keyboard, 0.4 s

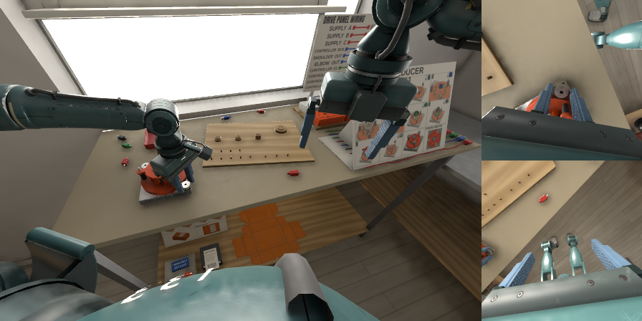R 181 205 260, 0 100 0, 97 0 -26, 110. L -158 386 318, 0 100 0, -47 0 -88, 34. Base. Camera 424, 0 68 73, 100 0 0

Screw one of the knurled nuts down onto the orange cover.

L> f1 x14
